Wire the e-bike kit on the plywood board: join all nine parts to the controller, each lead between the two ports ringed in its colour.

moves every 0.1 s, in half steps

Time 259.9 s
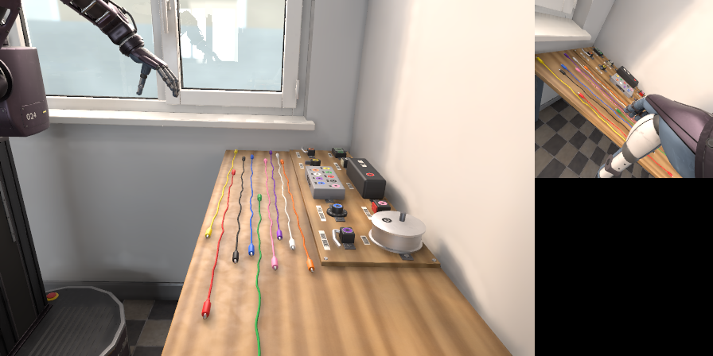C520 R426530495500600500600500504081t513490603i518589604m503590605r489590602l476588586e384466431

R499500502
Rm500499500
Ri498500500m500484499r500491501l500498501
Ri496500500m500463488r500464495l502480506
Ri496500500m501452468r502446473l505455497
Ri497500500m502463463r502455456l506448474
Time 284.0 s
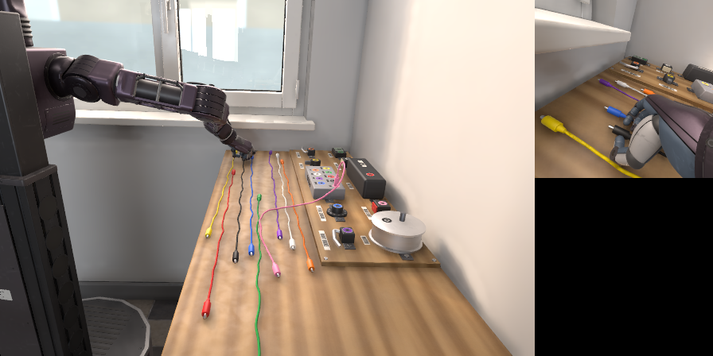C520 R480601571498590544600500504011t515523591i514556592m505537562r492534555l482533550e461536487

R494520505
R493512502
R494506500
R494504500
hold
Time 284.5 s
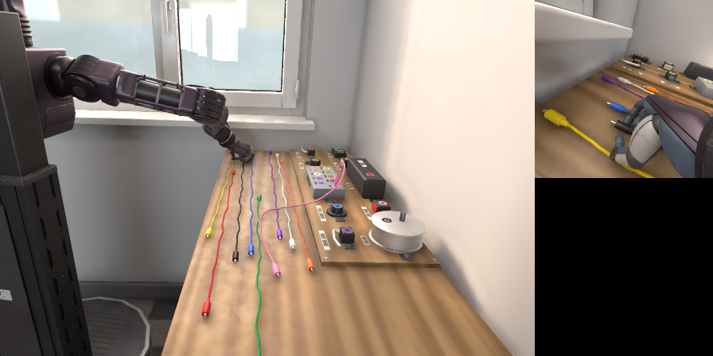C520 R480603571498590544600500504011t515523591i514556592m506536562r492534555l482533550e461538488

R496504501
Rm499500501
hold
Rt499500500
Rm500500502
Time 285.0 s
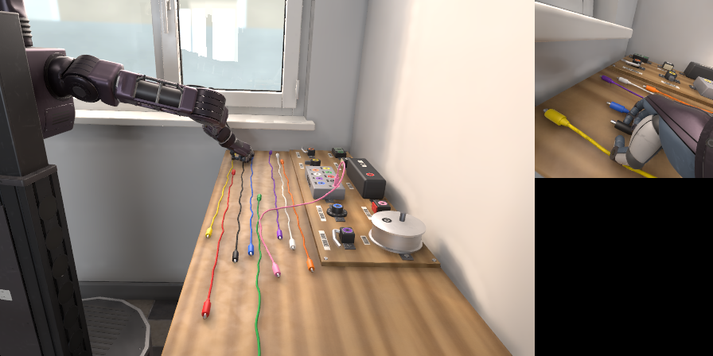C520 R480603571498590544600500504010t515523591i514556592m505536562r492534555l482533550e461538488

hold
Rt500505500i501495500m500500501
hold
Ri500499500
Ri499502500
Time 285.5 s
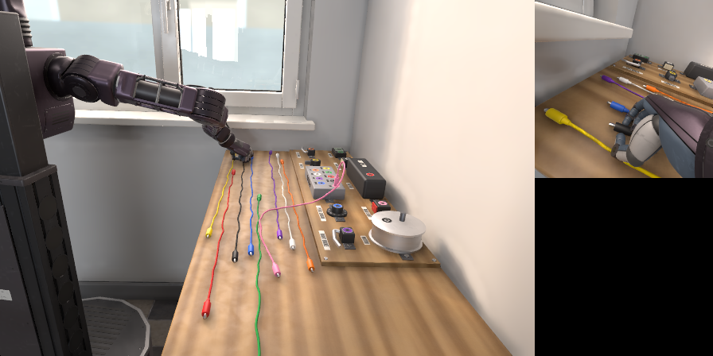C520 R479603571498590544600500504005t515527591i515553592m505536562r492534555l482533550e461538488

hold
Rt500497500i500499500
Rt500508495i502488494m500500499r500500499l500500499
Rt502519488i504479487m501500498r500500497l500500498
Rt504526481i506475480m501500497l501500498
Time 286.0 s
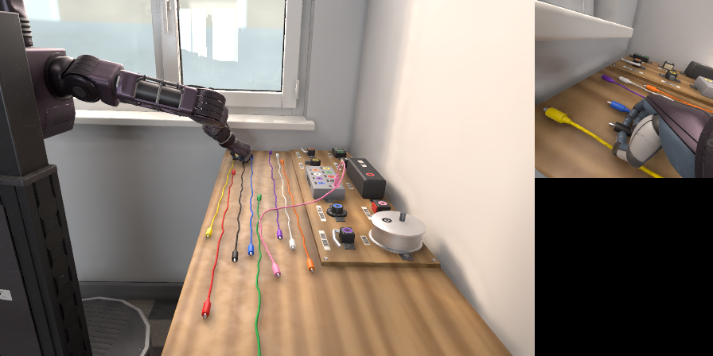C520 R479603571498590544600500504001t515529589i516549589m505536560r492534554l482533549e461538488

Rt504525483i505478483m500500497l501500498
R500498500r500500498l501501498
R500494500t504525483i505478484m500500497r500500498
R500484500t504525482i505477483r500500498l500500498
R498472499t503522485i504479486m500500497r500500498l500500498
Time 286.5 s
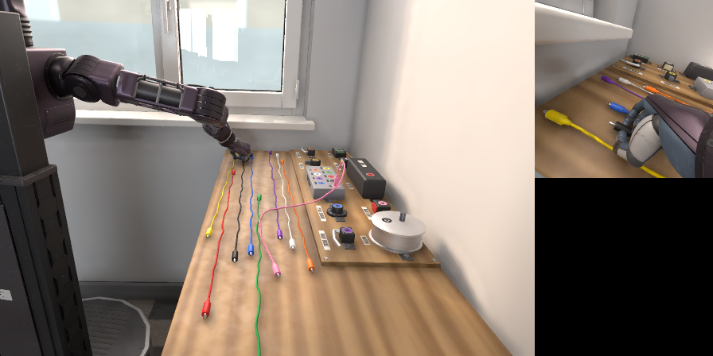C520 R479602571498590544600500504000t515530589i516549590m505536556r492534551l482534546e461538488

R498462499t503519489i504482489r500500498
R497460501t502514492i503485492m500500498r500500498l500500498
R497466501t501512493i502487493m500501498r500501498
R498476499l500501498
R498486499
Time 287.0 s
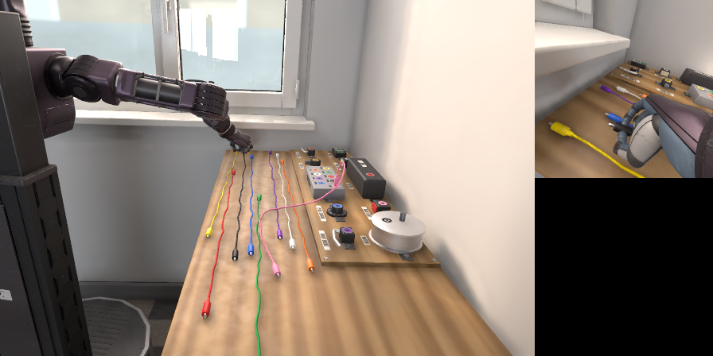C520 R479594571498590544600500504001t514530590i517549592m505537553r492534548l482534543e461534486

hold
Rm500501500r500501499l500501500
R498498499
hold
R498498499
Rt503513494r499501500
R501498498
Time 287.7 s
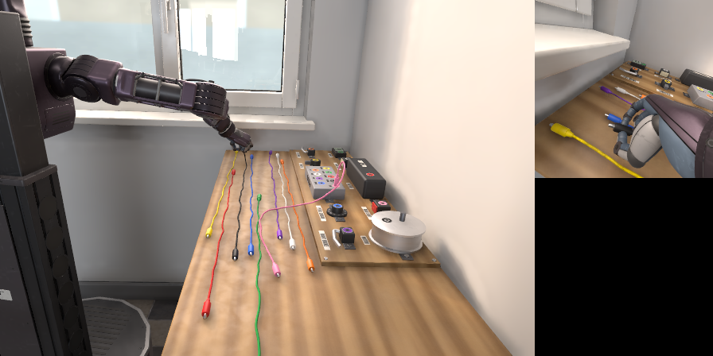C520 R479594571498590544600500504001t514530590i517549592m505538553r492536547l482535543e462534486

R510494488493496496500
R524490472484494491500
R545482449470488482500
R563478427458484479500
R579472409448478473500
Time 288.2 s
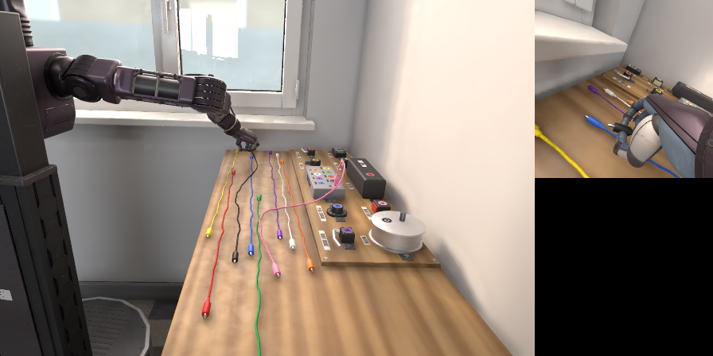C520 R488591562505596528599492512001t514530590i517549592m505538553r491536547l482535543e462528482

R585470401444478470500
R589468396441476467500t504513493i501487492
R592470395439476466500t504516491i502484489
R592470395437476468500t504519488i503482487
R592472395439476468500t504521486i505480485
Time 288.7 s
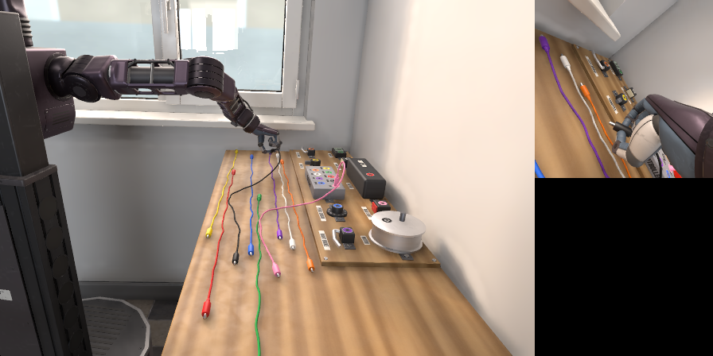C520 R510584536529594484590479539001t516530590i515549591m505538553r491536547l482535543e462517474

R592472393439476468500t503523484i505478483
R590474394439476468500t503525482i506477481e495476484
R590474392439476466500t503526481i506476479e496484486
R590474392439476466500
R589478398442476469500
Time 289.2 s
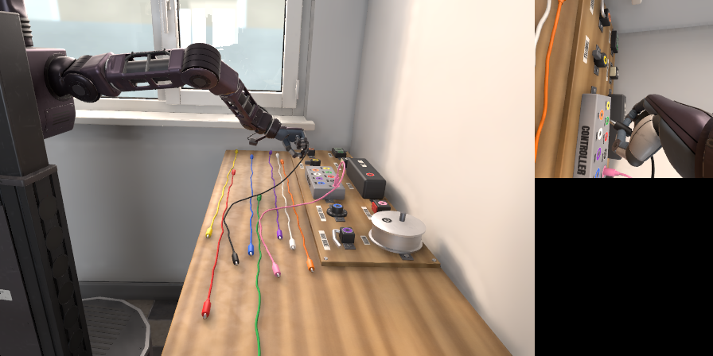C520 R532578511555569453575482563000t517531589i515549591m505538553r491536547l482535543e460510470

R586484407448478473500
R578498426458484479500
R565510447472490483500
R546522473486494491500
R531524489
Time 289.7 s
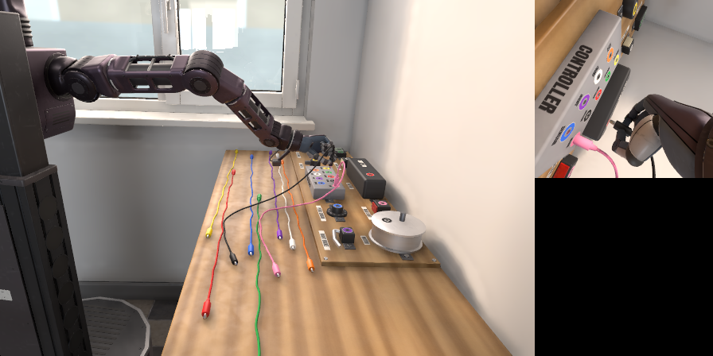C520 R552576492573538443563494577000t517531589i515549591m505538553r491536547l482535543e461516473

R515520498
R504510501501500498500t502522485i505478483r500500499
R497506501t501518489i504481487m500501498r500501498l500500499
R497502501t500514492i503485490
Rt500512494i503487492m500500499r500501499
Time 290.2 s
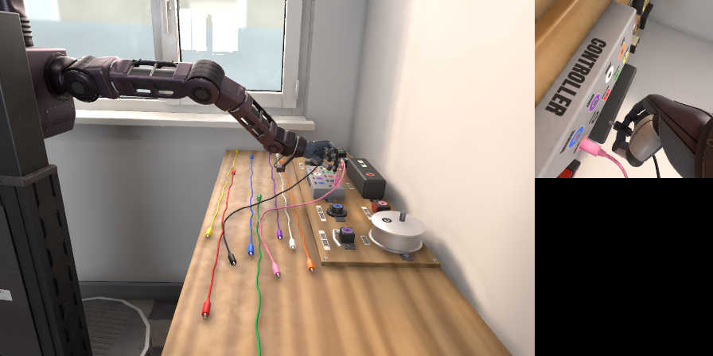C520 R555580491574536443562495578001t516530590i516549592m505539551r491537546l481535542e462520474

hold
hold
hold
Rt501513493m500500501r500500501l500500501
hold
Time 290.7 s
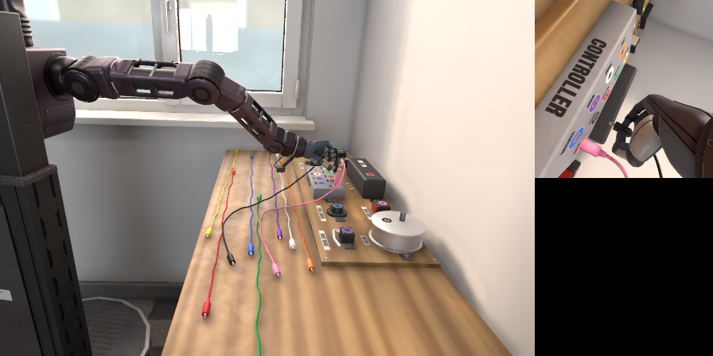C520 R555580492574537443562495578001t516529590i515549592m505538551r491537546l481535542e462521474

hold
hold
hold
hold
hold
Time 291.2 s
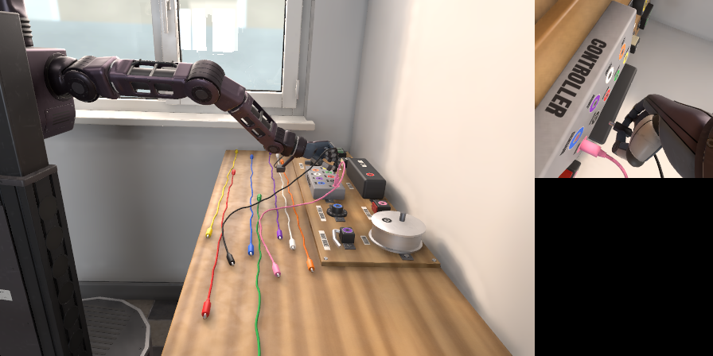C520 R555580492574537443562495578001t516529590i515549591m505538552r491537547l481535543e462521474

hold
hold
hold
hold
hold
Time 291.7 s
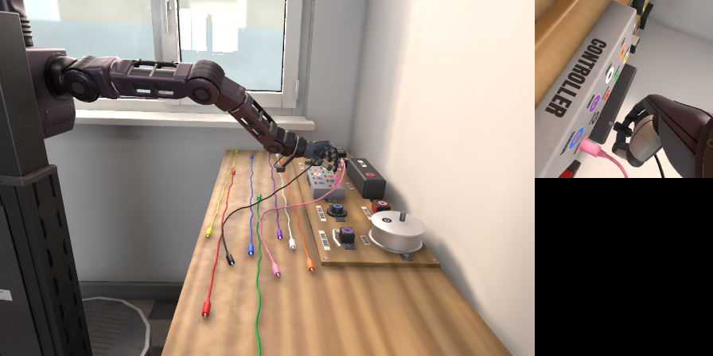C520 R555580492574537443562495578001t516529590i515549591m505538552r491537547l481535543e462521474

hold
hold
hold
hold
hold
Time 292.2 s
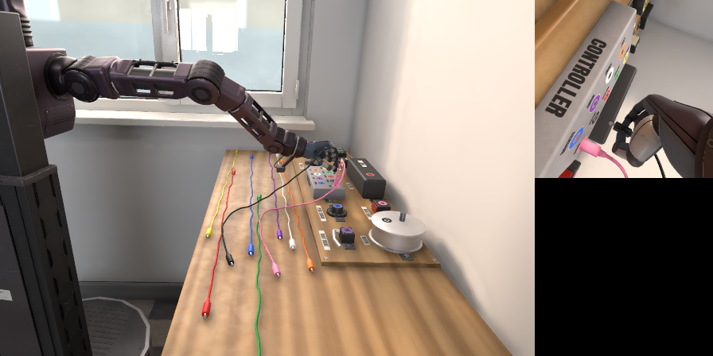C520 R555580492574537443562495578001t516529590i515549591m505538552r491537547l481535543e462521474

hold
hold
hold
hold
hold
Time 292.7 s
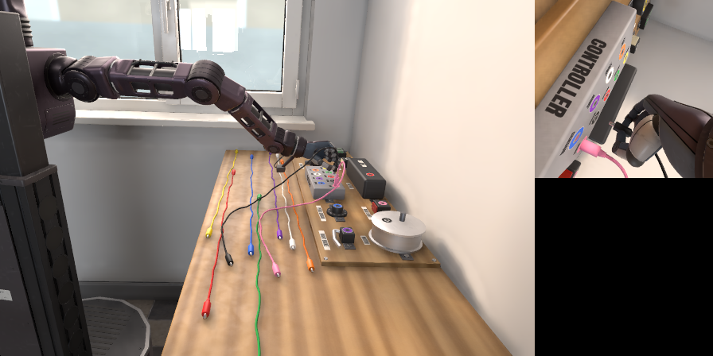C520 R555580492574537443562495578001t516529590i515549591m505538552r491537547l481535543e462521474

hold
hold
hold
Rt500513493i503486491l501500500
hold
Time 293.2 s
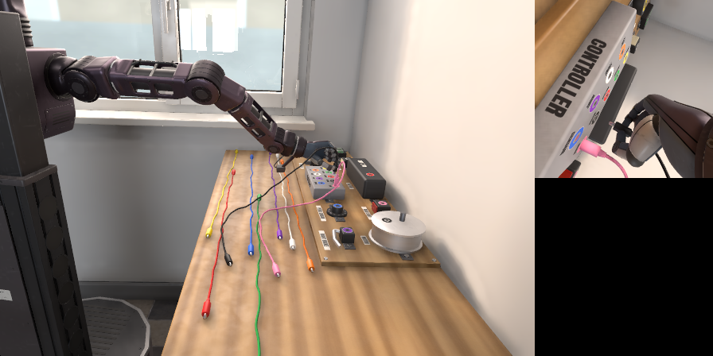C520 R555580492574537443562495578001t516529590i515549591m505538552r491537547l481535543e462521474

hold
hold
hold
hold
hold
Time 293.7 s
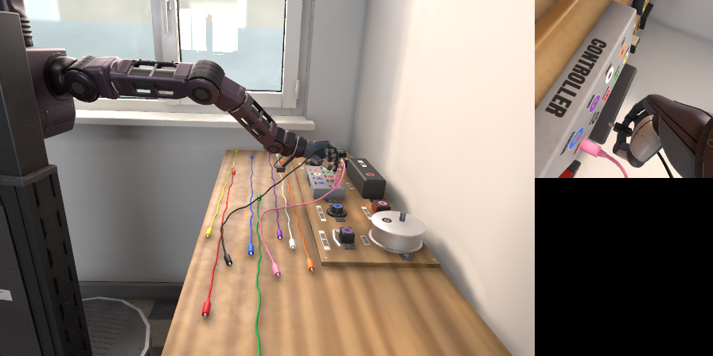C520 R555580492574537443562495578001t515530590i516549592m505538552r491537547l482536543e462521474

hold
hold
R497500501
R496506501496500499500
R494514500493500496500
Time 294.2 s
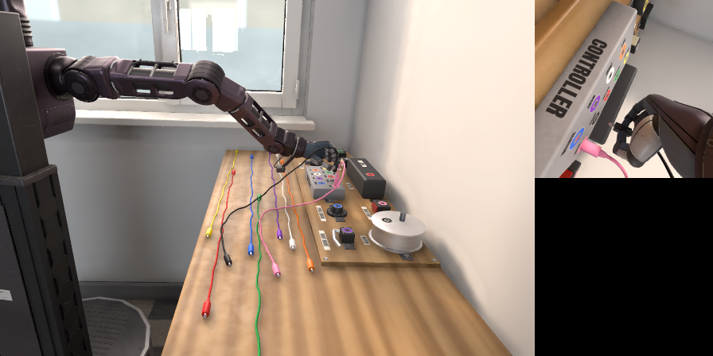C520 R555580492574536443562495578001t515530590i516549592m505538552r491537547l482536543e462521474

R492522500491500495500
R494524500493500496500
R496520499
R498516499
R497508501
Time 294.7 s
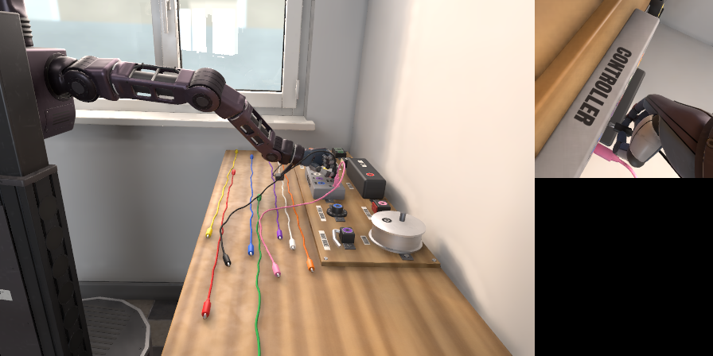C520 R555585491575531442562497578001t514530590i516549592m505538552r491537547l482536543e462526476

R497504501
R497504501t502515492i503484489
R497506501t503518489i504482486
Rt504520487i505480484
Rt504523485i505478482
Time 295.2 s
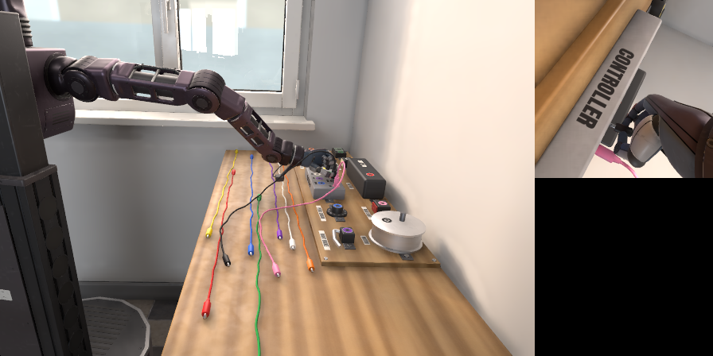C520 R554586491575531441562497578001t513530590i515548591m505538552r491537547l482536543e462526476

Rt505525482i506476480
Rt506526481i506476479
hold
hold
R496504499506500500500
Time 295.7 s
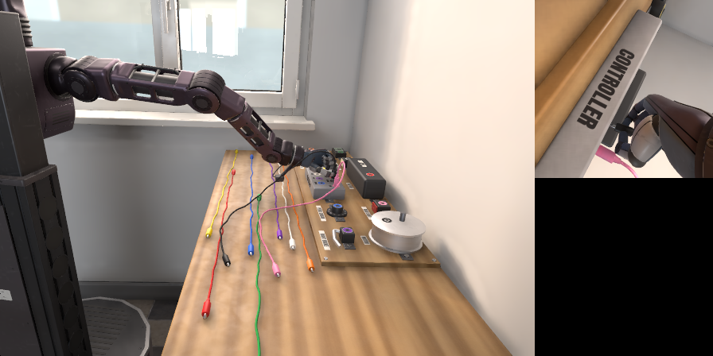C520 R555586491575531441562497578000t513531590i515549591m505538552r491537547l482535543e462527476

R496506499511500499500
R497510497511500497500
R496512499509500499500
R496518499
R496522499502498501500
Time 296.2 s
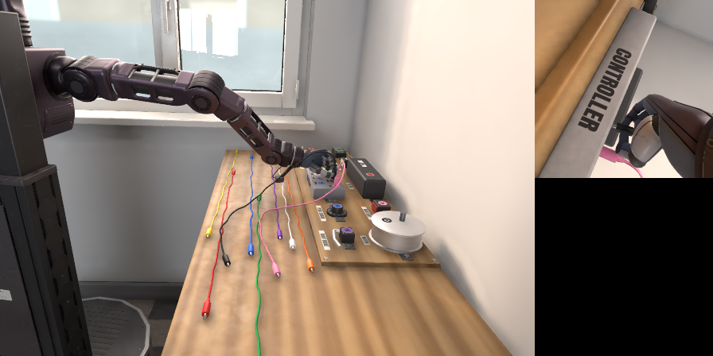C520 R554586491575534444563489577000t512532589i515550591m505538552r491537547l482536543e462527476

R496524499502498501500
R496520499t508523483i507474478
R494518500
hold
R495514503496500505500
